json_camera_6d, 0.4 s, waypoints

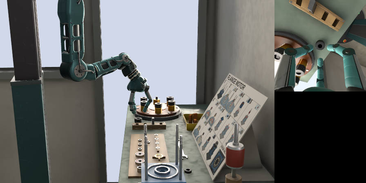R 3 85 1579, 1 97 23, -100 0 5, 46, tips 0 -32 153, 27 16 152, -27 16 152. Camera 505, -2 -97 -23
{"arm": {"position": [0.003, 0.085, 1.579], "rotation": [-0.049, 0.227, -0.973, -0.999, 0.000, 0.050], "gripper": 0.046, "thumb": [0.000, -0.032, 0.153], "index": [0.027, 0.016, 0.152], "middle": [-0.027, 0.016, 0.152]}}

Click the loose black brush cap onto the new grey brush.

{"arm": {"position": [0.004, 0.124, 1.588], "rotation": [-0.008, 0.226, -0.974, -1.000, 0.011, 0.011], "gripper": 0.047, "thumb": [0.000, -0.030, 0.153], "index": [0.026, 0.015, 0.152], "middle": [-0.026, 0.015, 0.152]}}
